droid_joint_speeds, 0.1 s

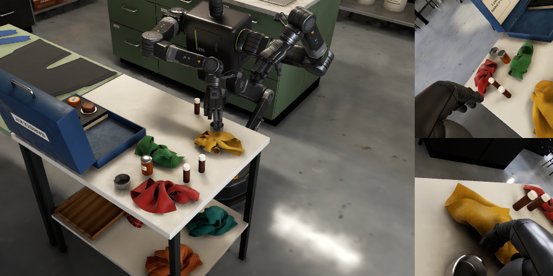R joints 102 -16 -93 84 58 -71 68, 410 267 52, 0 0 -100, 79 62 0, 71, tips 15 3 125, 24 90 125, 6 90 125, -10 40 66, -21 39 59. L joints 134 78 -77 85 104 -101 -10, 420 468 334, 0 0 -100, -90 43 0, 96, tips 15 12 123, 21 -106 124, 4 -106 125, -13 -107 122, -28 -104 102. Torso joints 181. Base. Camera 1586 1029 1044, -65 -45 -61, -58 81 3

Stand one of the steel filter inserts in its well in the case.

[-0.26, -0.02, -0.01, -0.03, -0.24, -0.03, -0.02, 0.26, 0.000, 0.000, 0.000, 0.000, 0.000, 0.000, 0.000, 0.000, 0.000, 0.000, 0.000, 0.000, 0.000, 0.000, 0.000, -0.02, 0.02, -0.01, 0.02, 0.00, 0.02, 0.00, 0.00, 0.000, 0.000, 0.000, 0.000, 0.000, 0.000, 0.000, 0.000, 0.000, 0.000, 0.000, 0.000, 0.000, 0.000, 0.000, 0.007, 0.000, 0.000, 0.00]
